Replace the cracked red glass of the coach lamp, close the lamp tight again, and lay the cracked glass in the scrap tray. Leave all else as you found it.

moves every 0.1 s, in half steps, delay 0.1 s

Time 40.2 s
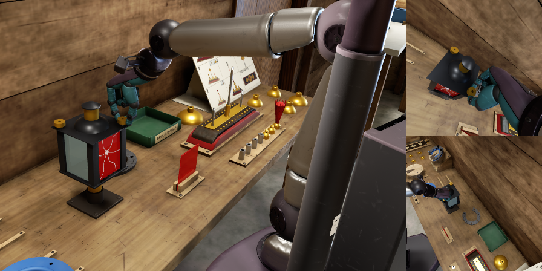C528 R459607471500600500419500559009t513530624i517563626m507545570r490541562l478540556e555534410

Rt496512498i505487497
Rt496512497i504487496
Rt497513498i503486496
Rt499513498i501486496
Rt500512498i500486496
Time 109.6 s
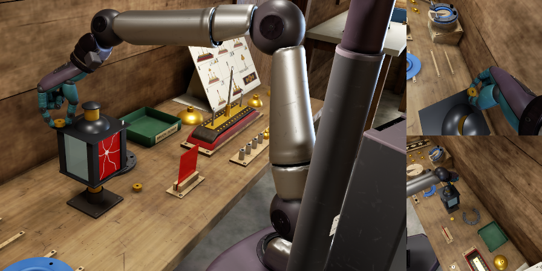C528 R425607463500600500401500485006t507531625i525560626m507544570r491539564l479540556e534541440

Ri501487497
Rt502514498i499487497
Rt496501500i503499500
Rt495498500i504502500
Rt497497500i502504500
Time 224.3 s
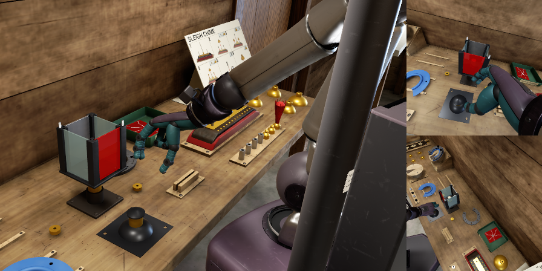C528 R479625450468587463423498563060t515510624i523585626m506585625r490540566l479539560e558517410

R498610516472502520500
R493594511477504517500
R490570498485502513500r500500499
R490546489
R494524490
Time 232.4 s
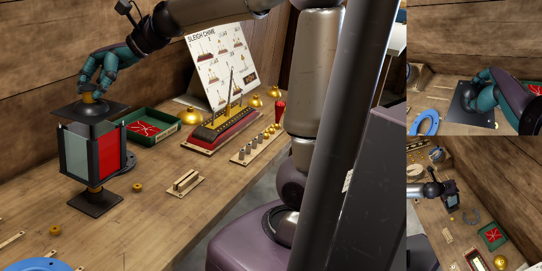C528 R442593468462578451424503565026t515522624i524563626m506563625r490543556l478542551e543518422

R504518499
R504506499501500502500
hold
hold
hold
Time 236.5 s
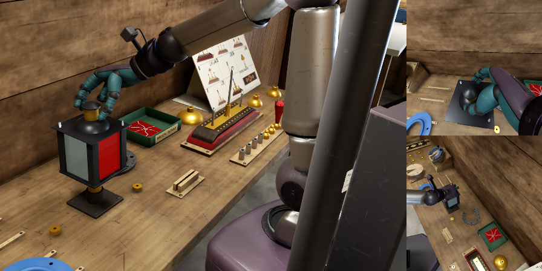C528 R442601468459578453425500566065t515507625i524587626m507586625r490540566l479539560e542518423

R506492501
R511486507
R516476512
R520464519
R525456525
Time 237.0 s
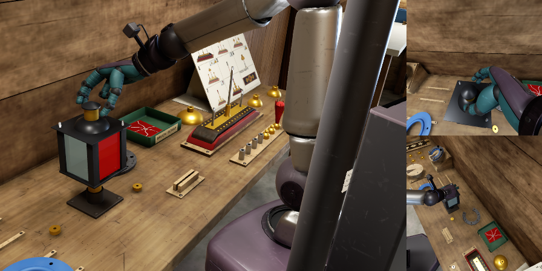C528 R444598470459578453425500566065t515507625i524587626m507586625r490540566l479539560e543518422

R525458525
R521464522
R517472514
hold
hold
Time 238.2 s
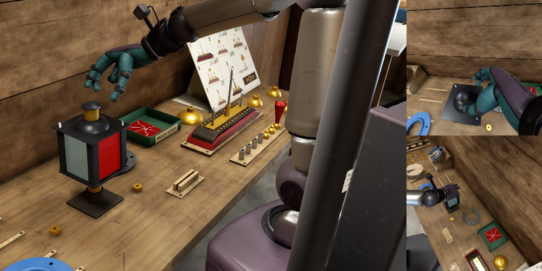C528 R448591474459578453425500566065t515500625i520596626m507563613r490540566l479539560e545518421

Rt500488498i496509498m499481463
hold
Ri498501500m501498493
Rm501500496
hold
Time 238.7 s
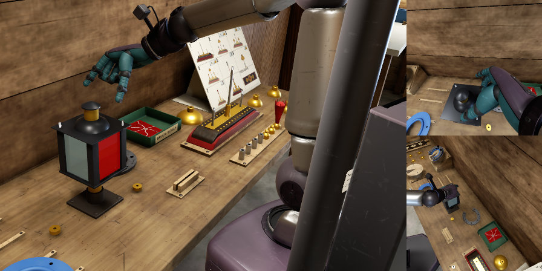C528 R448591474459578453425500566071t515488623i516605624m506543577r490540566l479539560e545518421

hold
hold
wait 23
R493490486499496485500t500504501i499498500
R482484473499492471500t500517502i499488501
R474476463500490459500i500488501
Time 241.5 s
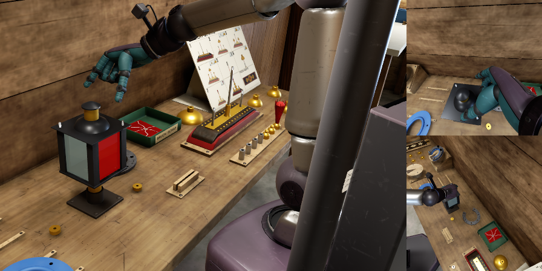C528 R447590472465581452424505565063t515493624i515599626m506544574r490540566l479539560e545518421

R473476460501490453500t500513500i500491499
R473474460502490451500t500510499i500492499
R473474460502492451500t500512500i500489500
R471476460502492451500t500513500i500487500
R471476458501492453500t500501500i500496500
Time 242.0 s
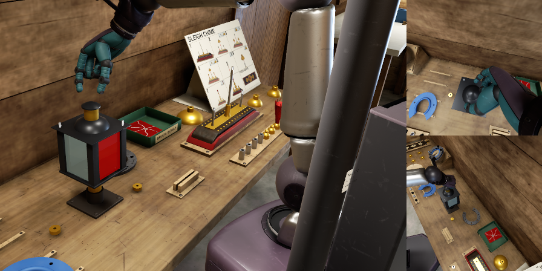C528 R442586464496587452425530559032t515515624i515580626m506544574r490540566l479539560e537519423

R473476458499490452500t501504500i501495500m500500499l500500499e423522512
R474476456501490453500t500501500i500496500m500499500l501500500
R468472447504490460500t500503500i500495500
R463466433507492471500t500499500i500499500l500500501
R456456413511492488500t501507499i501493499m500500499r500500499l500500499
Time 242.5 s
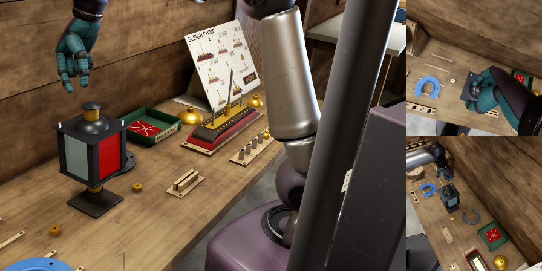C528 R436581454526585454434550556026t515517624i515574625m507543574r490540566l479539560e523524424

R451458399516494502500t500503500i500499500m500501500r500500501l500501500
R454494402521492514500t500506499i500494499m500500499r500500499l500500499
R463542417524492518500t499499500i499503500m500500501r500500501l500500501
R478590445524492518500
R491618471520492517500
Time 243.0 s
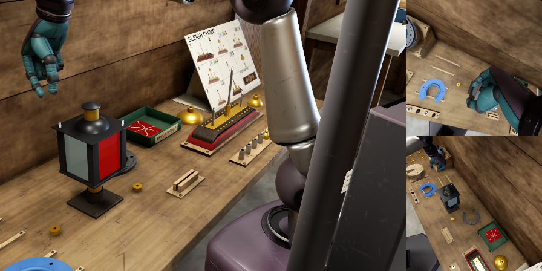C528 R427583437522592468428538559021t515521624i515572625m507543574r490540566l479539560e523523418

R501632488520492517500
R505638495518494517500
R505638495518494517500
R507640496519494515500
R507640496519494515500
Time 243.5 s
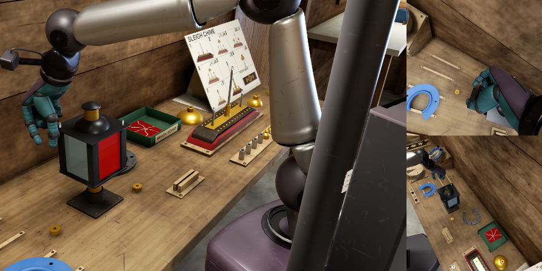C528 R426611436513597481422522559023t515520624i515573625m507543575r490540566l479539560e524522415

R507640496519494515500
R505640495519494515500
R505638495519494515500
R505628495519494515500
R505614495515494514500
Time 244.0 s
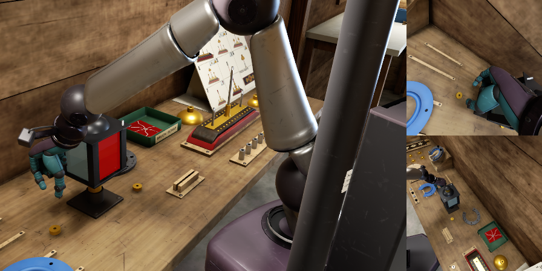C528 R427642436503600496418505557023t515520624i515573625m507543575r490540566l479539560e513527408

R505588497512496511500
R504562499
R504536501
hold
hold
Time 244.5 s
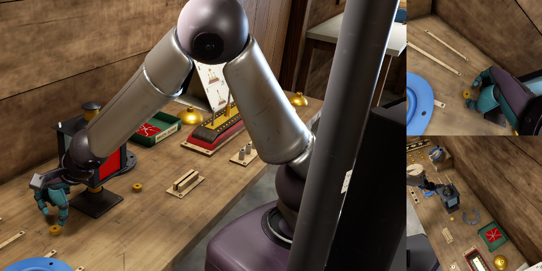C528 R427653436500600500417500556023t515520624i515573625m507543575r490540566l479539560e504534398

hold
hold
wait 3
R502514500
R502530500
R502542500
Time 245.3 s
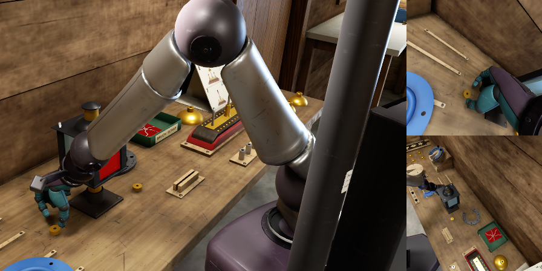C528 R427655436500600500418500557023t515520624i515573625m507543575r490540566l479539560e502536397

R502540499
R502526500
hold
hold
hold
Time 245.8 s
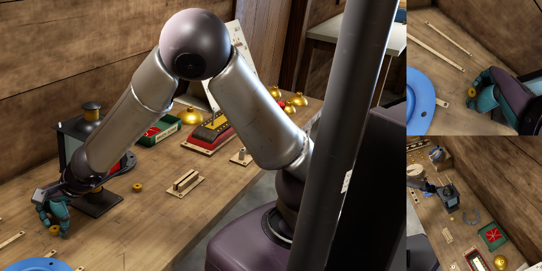C528 R427660436500600500417500556023t515520624i515573625m507543575r490540566l479539560e498539395

Rt500504500i500496500
R502500499
Rt500504500
Rt500503500i500496500
Rt500503500
Rt500503500i500496500
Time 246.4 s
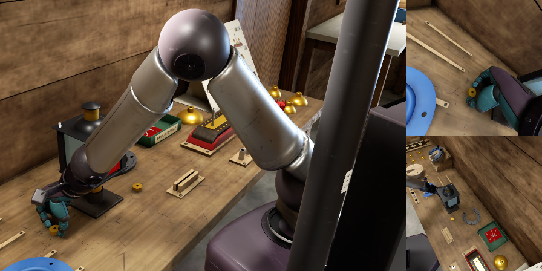C528 R427660436500600500418500557016t515525624i515569625m507543575r490540566l479539560e498539395

Rt500503500i500496500
Rt500503500i500496500
Rt500503500i500496500
Rt500501500i500499500
Rt500505499i501494499m500500498r500500498l500500499
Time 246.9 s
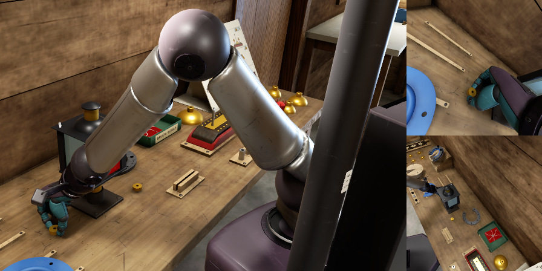C528 R427660436500600500418500557011t515528624i515565626m507543575r490540566l479539560e498539395

Rt501510497i502490497m500500497r500500497l501500497
Rt501512497i502488496m500500497r500500497
Rt501513497i501488496m500500497r500500497l501501497
Ri501488497m500500497r500500497l501500497
Rm500500497r500500497
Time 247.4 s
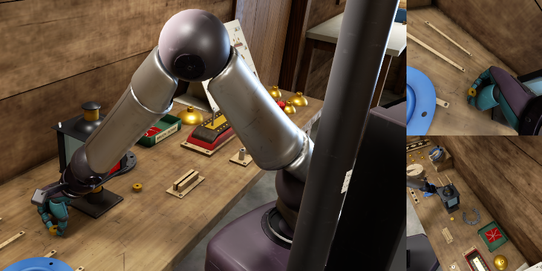C528 R427660436500600500417500557009t515529624i515563625m507544570r490540562l479540556e498539395

Rm500500497r500500497l500500498
hold
Ri502488496m500500497r500501497l500500498
R502486500500496500500
R502464500500492500500m500500497l500501498
R504432501500486500500
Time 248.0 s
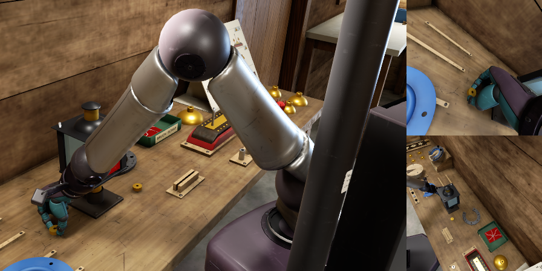C528 R427659436500600500417500555009t515529624i515563625m507544565r491541558l479540552e500538396

R504402501500478500500t502513496m500501498r499501499
R502380500500472500500
R502364500500468500500r499501499l500501499
R501356502500464500500
R503352505500462500500
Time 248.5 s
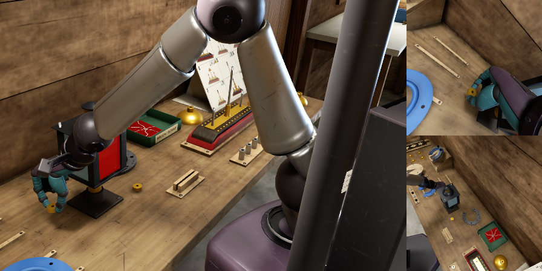C528 R427636436500600500408500539009t515530624i515563625m507545563r490542556l478541551e517525415

R503352513500462500500r500502499
R500356525500460502500
R500364543500460500500
R499374564500460500500
R498384582500460500500
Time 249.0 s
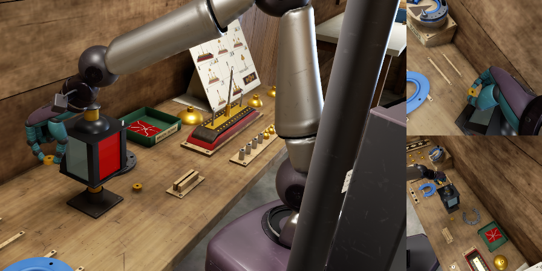C528 R426611441500600500401500516009t515530624i515563625m507545563r490543556l478541551e534521428

R499394597498460501500
R498418598498460501500
R498452590500460502500
R500490568500466500500
R503518540500478500500
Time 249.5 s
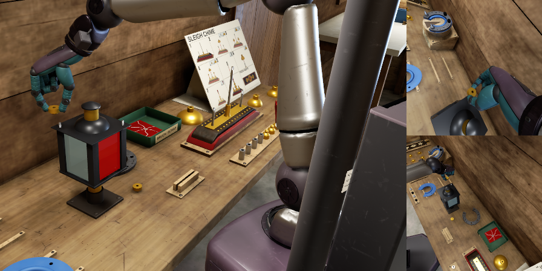C528 R425594459500600500401500489009t515530624i515563625m507545563r490543556l478541551e534524441

R504526517500488500500
R503520505
R504510501
hold
hold
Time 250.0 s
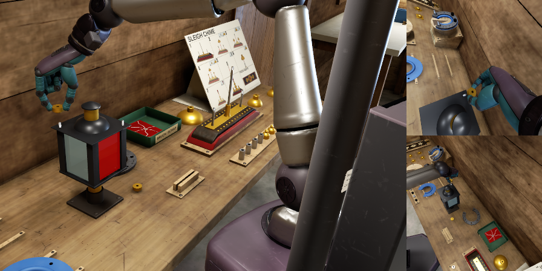C528 R425598462500600500402500481009t515530624i515563625m507545563r490543556l478541551e533525445

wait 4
R502500500
R504506501t503512497
R504510499
R504512499
R502512499
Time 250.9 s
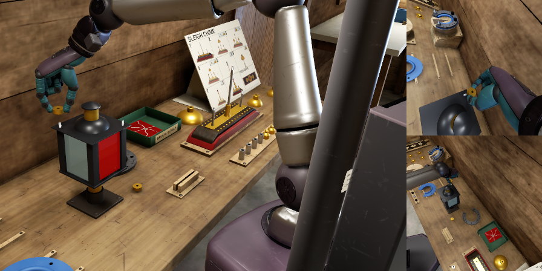C528 R425599462500600500402500481009t516529624i515563625m507545563r490543556l478541551e533526445

R502514500
R502514500
R504514501
R504512499
R504512499
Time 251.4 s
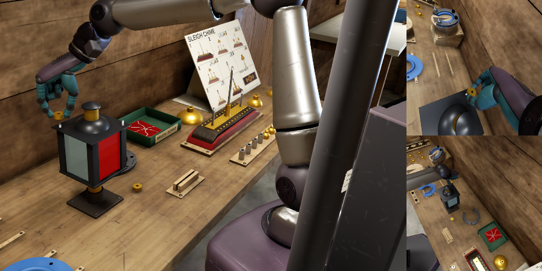C528 R425602463500600500402500481009t516529624i515563625m507545563r490543556l478541551e533526446

R502510499
R502510499
R502508500
R504508501
R504506501t501513497
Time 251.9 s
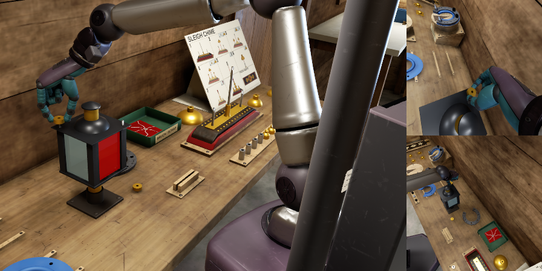C528 R425605462500600499402500481009t516529624i515563625m507545563r490543556l478541551e532527446

R504504501
R502502499
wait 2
Rt500508498i501493498m500500501r500500501
Rt500498500i500502500m500500502l500500501
Rt500495500i500505500m500500503r500499502l500499502
Rt496496500i504504500r500499502
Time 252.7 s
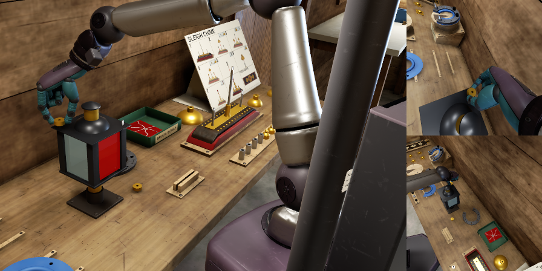C528 R425606462500600500402500481012t516528624i515564625m507545565r490543556l478541551e532527447

Rt490500500i510500500m500500502r500499502l501499502
Rt486505500i513496500m500500502r500500502l501500502
Rt488507500i512494500
Rt495508500i505493500m500500502r500500501
Rt503509500i498491499r500500501l500500501
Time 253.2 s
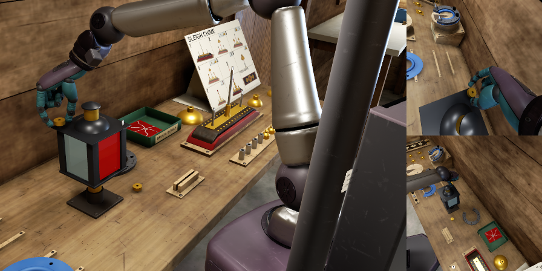C528 R425606462500600500402500481007t501531625i531561625m507545568r490542560l479541554e532527447

Rt508511499i494489497
Rt509507500
Rt509507499i496493498m500500501
Rt509506499i495494498r500500501
Rt509506498i494494497l501500501
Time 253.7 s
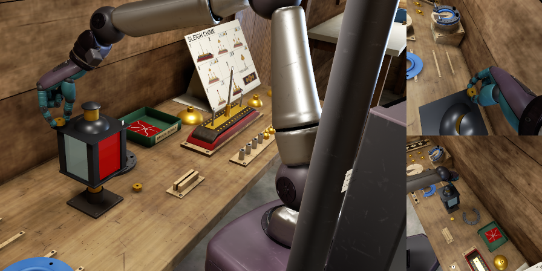C528 R425606462500600500402500481003t504533625i527558625m507544570r490542561l478540555e532527447

Rt510507498i494494497
Rt511508498i494494497
Rt512509498i495493497
Rt511510497i495492497
Rt510511497
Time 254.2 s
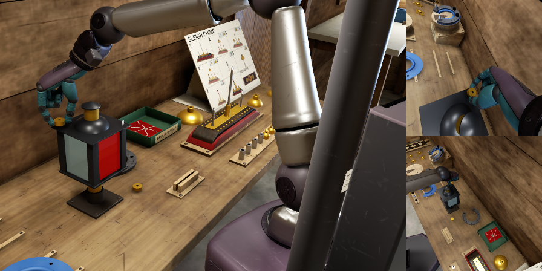C528 R425606462500600500402500481010t512529625i518562625m507545570r490542561l479540556e532527447

Rt505501500i497500500
Rt503498500i499503500
Rt501496499i499505499
Rt498497499i502503499
Rt492499499i507501500
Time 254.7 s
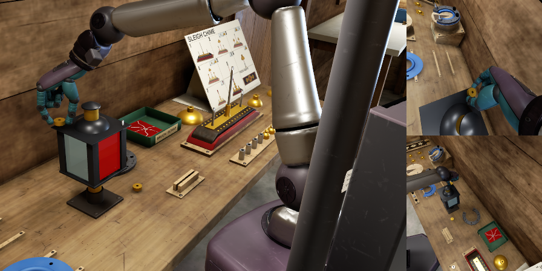C528 R425606462500600500402500481015t516525624i516566625m507545570r490542561l479540556e532527447

Rt487504500i512497501
Rt487507500i513494500
Rt492508500i508493500
Rt500508500i501492499
Rt506510499i495490498
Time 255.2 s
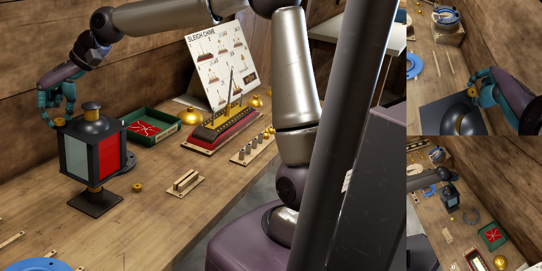C528 R425606462500600500402500481003t502533625i530558625m507545570r490542561l479540556e532527447

Rt508510499i494490497
Rt508507500i495493498
Rt509506500i496494498
Rt509506499i495494498
Rt511506498i495494497
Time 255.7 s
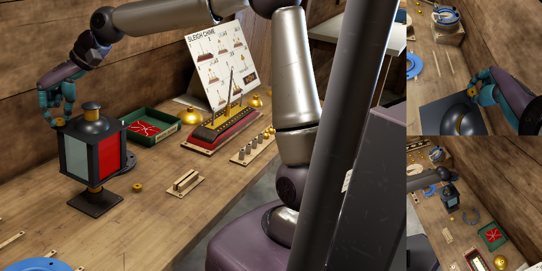C528 R425606462500600500402500481004t504532625i526558625m507545570r490542561l479540556e532527447

Rt511507498i494494497
Rt511508498i494493497
Rt511509497i494493497
Rt511510497
Ri498491497
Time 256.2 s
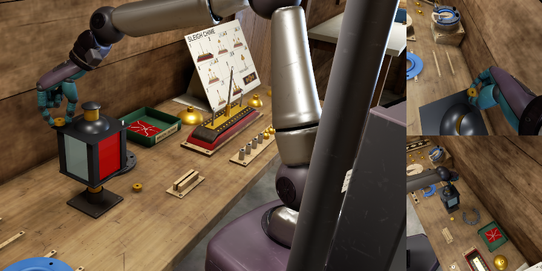C528 R425606462500600500402500481010t514528625i517562625m507545570r490542561l479540556e532527447

Rt503500500i498502500
Rt502496500i499505500
Rt500496500
Rt495498500i505502500
Rt489502500i511498500
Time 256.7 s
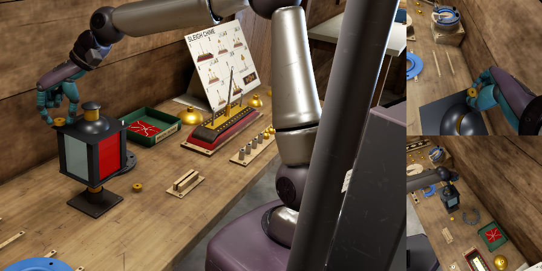C528 R425606462500600500402500481016t513525625i519567625m507545570r490542561l479540556e532527447

Rt486506500i514495500
Rt489508500i510493500
Rt496508499i503493499
Rt504510499i497491498
Rt508510498i494490497
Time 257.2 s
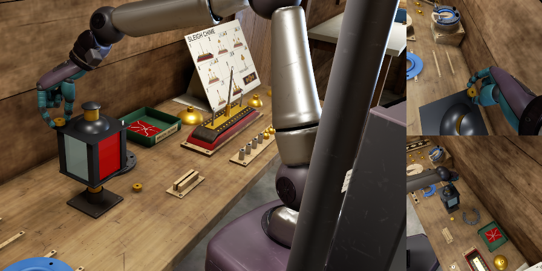C528 R425606462500600500402500481002t501534625i529558625m507545570r490542561l479540556e532527447

Rt509507499i495493498
Rt509506499
Rt509506499i495494498
Rt510506499
Rt511507498i495494497
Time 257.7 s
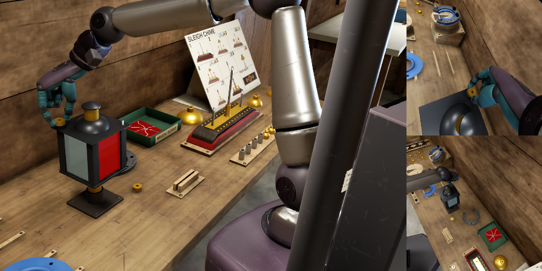C528 R425606462500600499402500481005t505531625i525559625m507545570r490542561l479540556e532527447

Rt511508498i494494497
Rt512509498i494493497
Ri495492497
Rt510511497i497491497
Rt505500499i497501500
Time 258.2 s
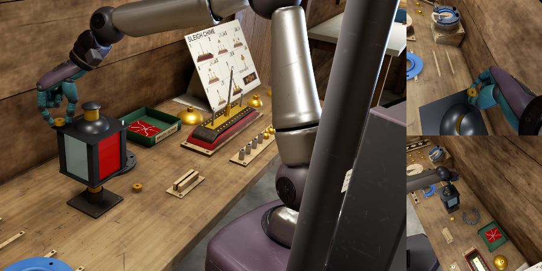C528 R425606462500600500402500481010t513528625i517562625m507545570r490542561l479540556e532527447

Rt503498499i499504500
Rt501496500i499505500
Rt497498500i503503500
Rt491500500i508500500
Rt487504500i513496500
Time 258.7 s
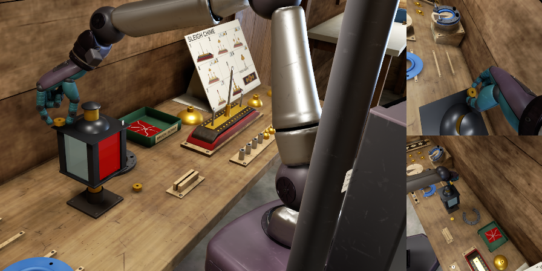C528 R425606462500600500402500481015t512525625i519567625m507545570r490542561l479540556e532527447

Rt487507500i512494500
Rt493508500i506493500
Rt501509499i499492498
Rt507510499i495490498
Rt508510499i495490498
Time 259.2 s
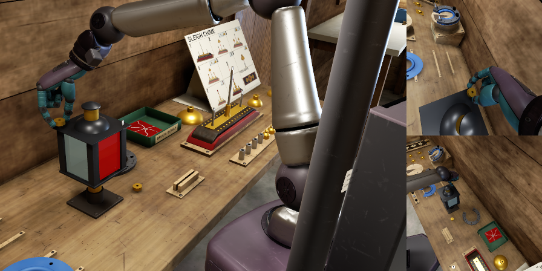C528 R425606462500600500402500481002t502534625i528557625m507545570r490542561l479540556e532527447

Rt509506499i496493498
Rt509506499i496494497
Rt510506499i495494497
Rt510507498i494494497
Rt511507498i494494497
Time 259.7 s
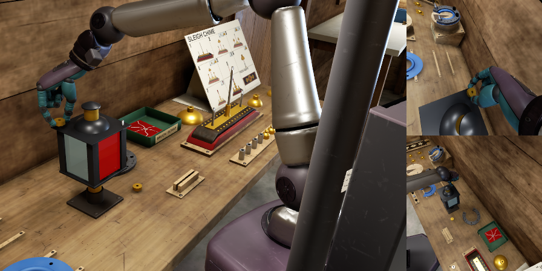C528 R425606462500600500402500481005t505532625i525559625m507545570r490542561l479540556e532527447

Rt511508498i494493497
Rt511509497i495492497
Rt510510497i496492497
Rt509511497
R504498501t503499500i498503500
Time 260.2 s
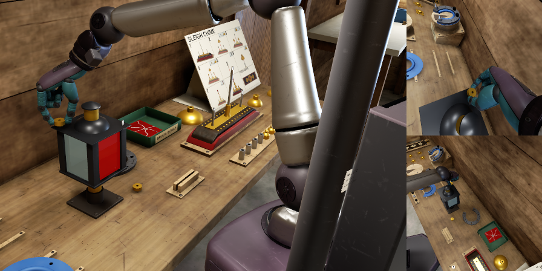C528 R425606462500600500402500481010t514528625i516562625m507545570r490542561l479540556e532527447

Rt502496500i499505500
Rt499496500i501504500
Rt494499500i506502500
Rt488503500i512498500
Rt486506500i513494500
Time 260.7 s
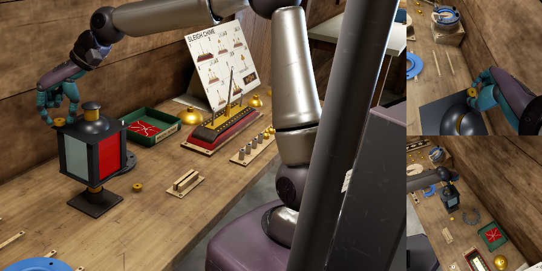C528 R425606462500600500402500481014t507526625i525566625m507545570r490542561l479540556e532527447

Rt490507500i509493500
Rt498508499i502492499
Rt505510499i496491498
Rt508511499i494490498
Rt509507500i495493498
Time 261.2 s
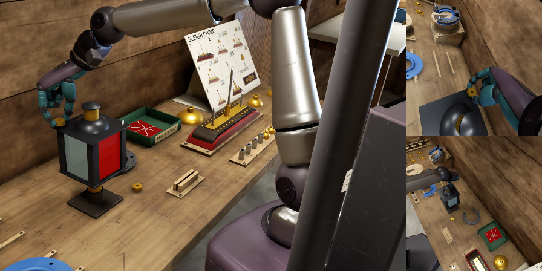C528 R425606462500600500402500481002t502534625i528558625m507545570r490542561l479540556e532527447

hold
Rt509506499i495494497
Rt510506498i495494497
Rt511506498i494494497
Rt512507498i495493497
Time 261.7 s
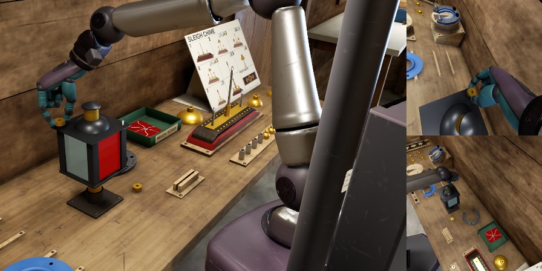C528 R425606462500600500402500481006t506531625i523560625m507545570r490542561l479540556e532527447

Ri495492497
Rt510510497i495491497
Rt509511497
Rt504500500i497501500
Rt502497500i499504500
